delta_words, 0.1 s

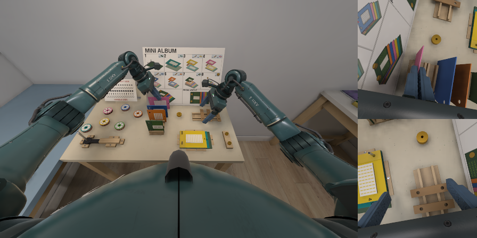R 124 433 408, -43 90 0, 0 0 100, 104. L -103 399 485, 47 88 0, 0 0 -100, 2. Base. Head 0 50. Camera 1294, 0 77 64, 100 0 0

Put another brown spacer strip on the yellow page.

R right 16 away 22 tipaway 0 L tipaway 0 close 2 E501500
